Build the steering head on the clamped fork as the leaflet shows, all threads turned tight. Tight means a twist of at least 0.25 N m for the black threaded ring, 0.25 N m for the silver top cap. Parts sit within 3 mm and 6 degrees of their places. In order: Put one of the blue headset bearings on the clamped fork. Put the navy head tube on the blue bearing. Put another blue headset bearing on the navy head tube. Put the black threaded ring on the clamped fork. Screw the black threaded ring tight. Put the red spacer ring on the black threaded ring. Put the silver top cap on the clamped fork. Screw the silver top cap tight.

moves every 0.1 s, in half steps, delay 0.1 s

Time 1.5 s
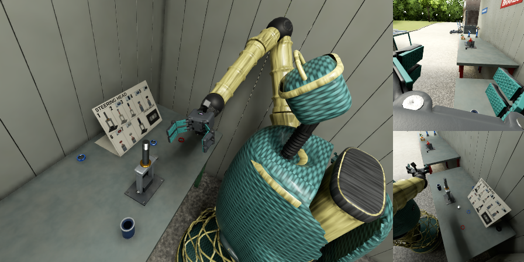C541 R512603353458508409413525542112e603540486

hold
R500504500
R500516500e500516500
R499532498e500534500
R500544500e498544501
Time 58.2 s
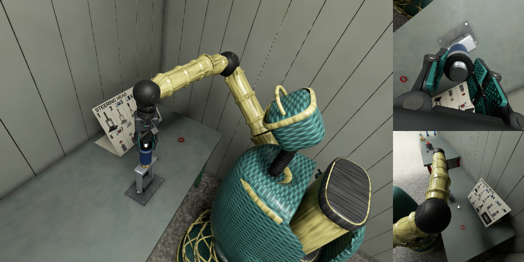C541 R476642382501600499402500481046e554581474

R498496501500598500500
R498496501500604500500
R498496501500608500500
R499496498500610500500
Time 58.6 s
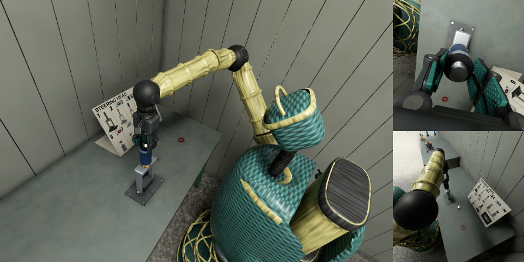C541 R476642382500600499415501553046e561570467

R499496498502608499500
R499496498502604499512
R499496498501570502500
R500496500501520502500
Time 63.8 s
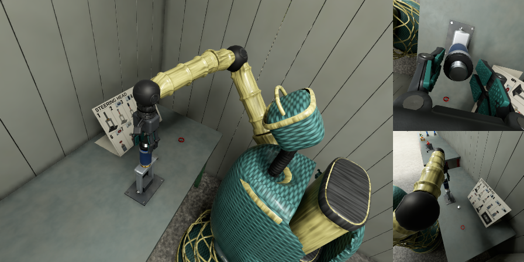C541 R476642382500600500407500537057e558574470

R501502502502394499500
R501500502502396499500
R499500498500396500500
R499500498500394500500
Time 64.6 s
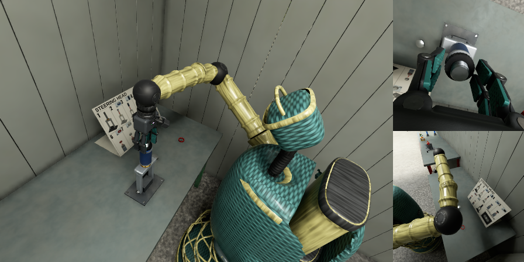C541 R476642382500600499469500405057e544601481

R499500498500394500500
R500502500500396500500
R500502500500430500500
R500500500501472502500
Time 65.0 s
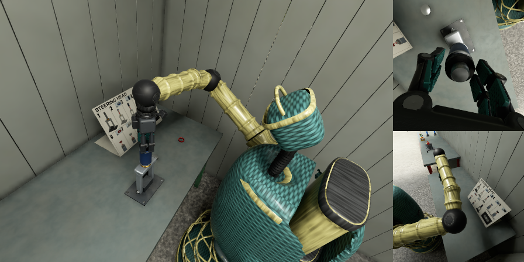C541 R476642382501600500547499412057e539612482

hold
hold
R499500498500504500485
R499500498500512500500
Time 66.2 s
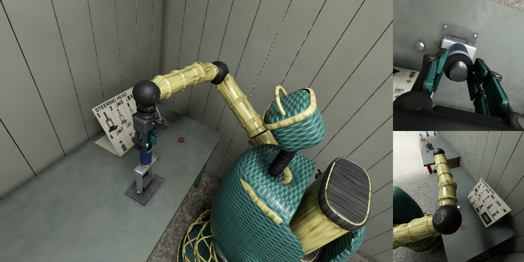C541 R476642381501600499446500416047e547596479

R498498501502610499500
R498498501502610499500
R498498501500610500500
R498498501500610500500
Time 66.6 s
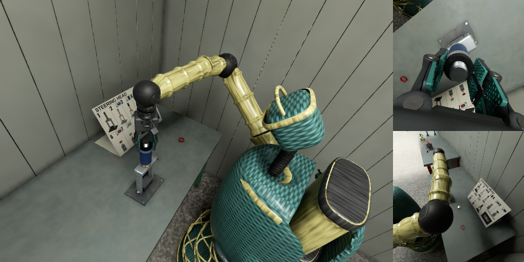C541 R476642382500600500402500482047e553583475

R498498501502608499504
R497498499502610499500
R497498499500610500500
R497498499500610500500
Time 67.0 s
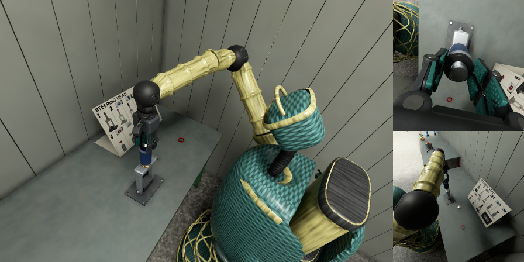C541 R476643382501600500420500560047e560570467

R497498499500610500500
R497498499500600500511e537440440
R497498499501560502500
R500498500501508502500
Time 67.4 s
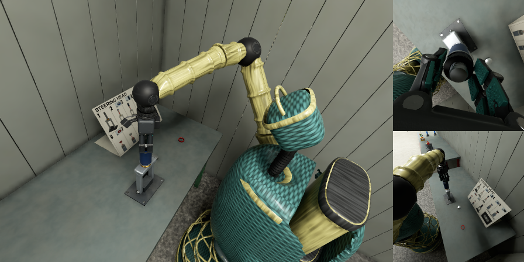C541 R476643382501600500488500599057e568558455

R501500502500454500500
R499500503500414500500
R498502501500396500500
R500500500500392500500
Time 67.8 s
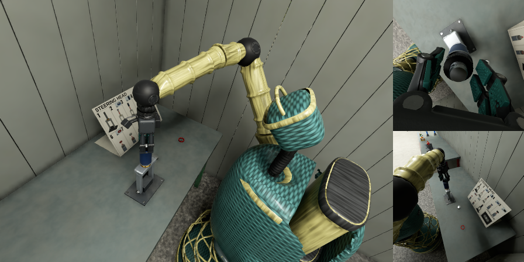C541 R476642382500600500462500592058e565562460

R500500500500394500500
R500502500500394500500
R500502500502394499500
R500502500502394499500
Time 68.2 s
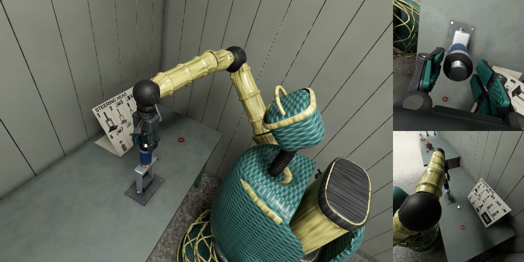C541 R476642382500600500406500535058e557576471

R500500500500394500500
R500500500500394500500
R500502500500394500500
R500502500500394500500
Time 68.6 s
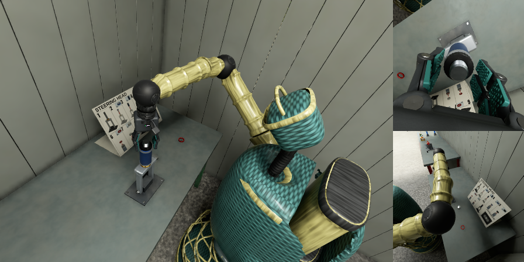C541 R476642382500600500410500456058e550589477

R500502500502394499500
R500500500502392499500
R499500498500394500500
R500502500500394500500
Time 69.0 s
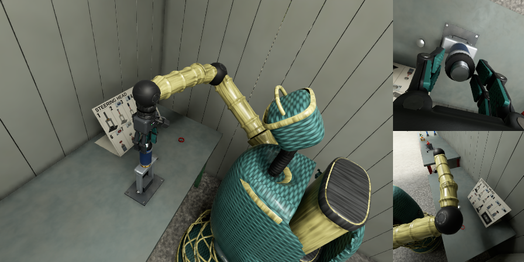C541 R476642382500600500471500404058e544601480

R500502500500394500500
R499500498500400500484
R500500500502442499500
R502500499500490500500
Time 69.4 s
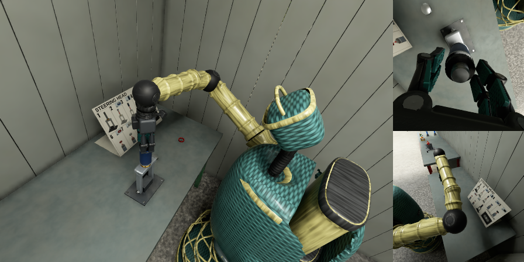C541 R475642382500600500548499412055e538612482

R498502505501544502500
R499502503502584499500
R499500503502602499494
R499500503500606500500
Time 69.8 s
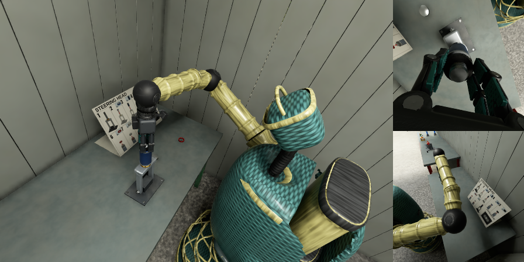C541 R476642381501600499526499403046e540609481

R499500503501604502500
R499500503502604499500
R499500503502604499500
R499500503500606500500
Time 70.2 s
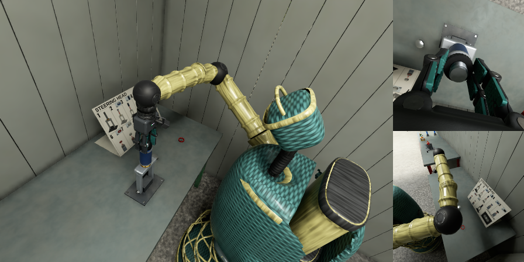C541 R476642381500600499451500413045e546598480

R499500503500606500500
R499500503502604499500
R499500503502604499500
R498500501502606499500
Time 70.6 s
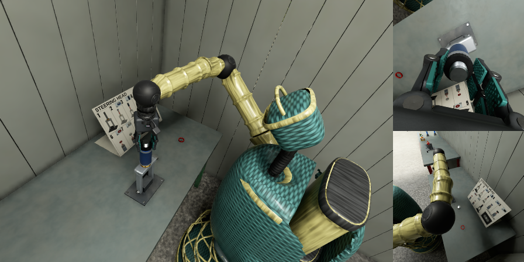C541 R476643382500600499404500472045e552586476

R498500501502606499500
R498498501500604500500
R498498501500606500500
R498498501500604500500
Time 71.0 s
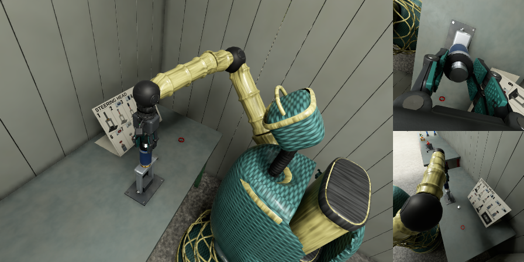C541 R476643382500600500412501548045e559573469

R500498500500604500500
R499498498502600499500
R499498498502584499500
R499498498500558500512
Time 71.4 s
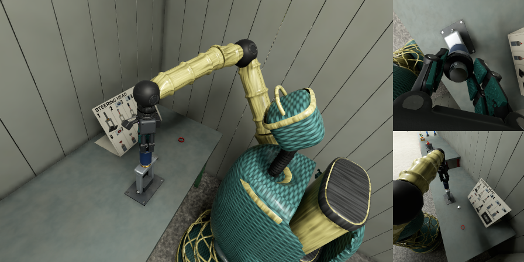C541 R476643382500600500471500596045e566561459

R500498500500530500500
R500498500501500502500
R500500500501458502500e490516517
R500500500502424499500
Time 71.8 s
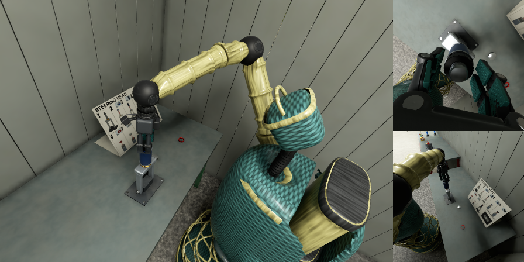C541 R476643382500600500495500600058e568558455

R499500503500410500500
R499502503500408500500
R501500502500408500500
R499500498500408500500
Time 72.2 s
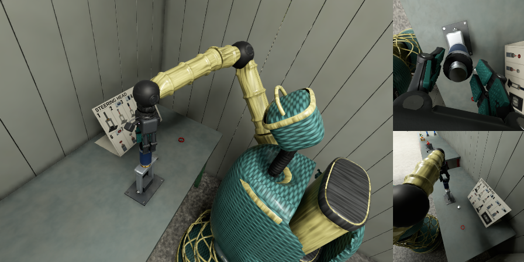C541 R476643382500600500437500578058e562567465

R498502501500408500500
R498502501502408499500
R500500500502408499500
R501500497500414500500
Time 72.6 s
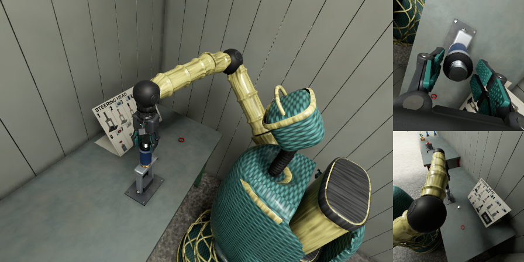C541 R476643382500600500402500518058e555579473

R500500500500448500500
R500500500500482500500
hold
hold
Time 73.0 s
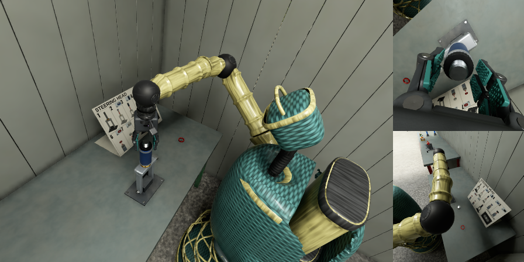C541 R476643382500600500403500476058e552586476

hold
R500500500
R500500500500502500484
R500500500500504500500
R500500500500516500500
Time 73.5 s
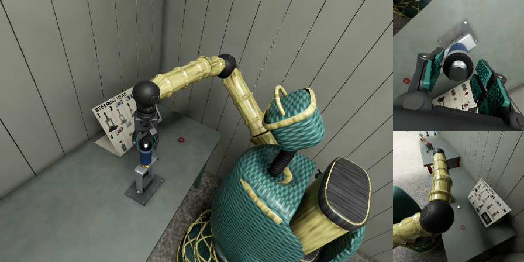C541 R476643382500600500403500477053e552586476

R498500501500538500500
R498500501500554500500
R498500501500560500494
R498500501500562500500
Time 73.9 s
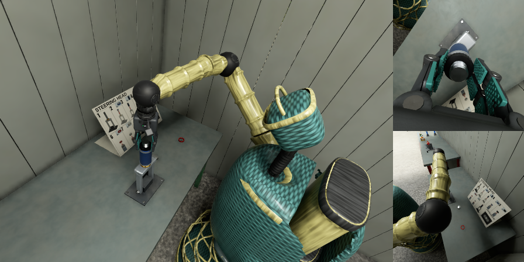C541 R476643382501600500400501501046e554582474

R497500499500560500500
R497500499500560500500e522460475
R497498499500560500500
R497498499500560500500
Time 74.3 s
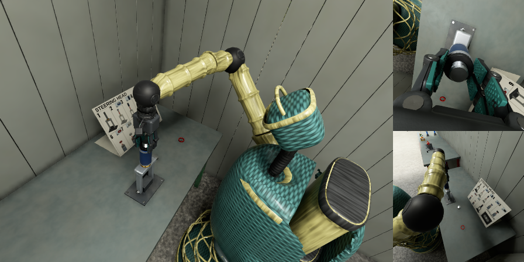C541 R476643382500600499411501545046e558574470

R497498499500560500500
R498498501501560502500
R498498501501562502500
R498498501500552500500
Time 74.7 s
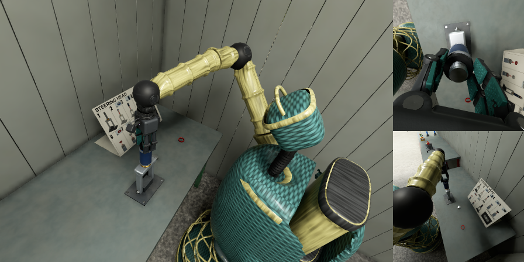C541 R476643382500600499439501579046e562567465

R500500500500478500500
hold
hold
hold
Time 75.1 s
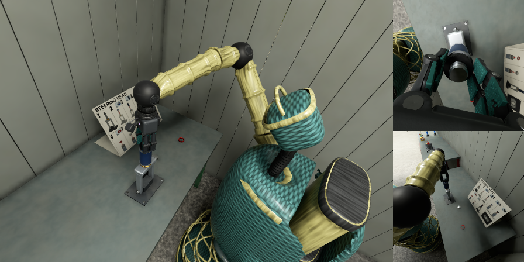C541 R476643382500600499441501580046e562567465

hold
R500500500500498500519
hold
hold
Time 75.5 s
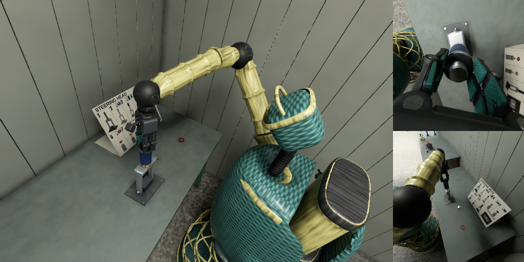C541 R476643382500600499440501580048e562567465

hold
hold
hold
R500472500
R501444502
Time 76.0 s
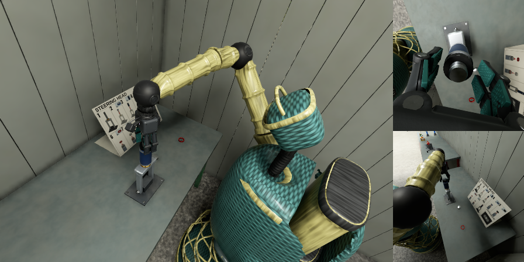C541 R476643382500600499440501580065e562567465

R506434508501506502500
R509440520502512504500
R517464545501518506500
R528494569499522507500
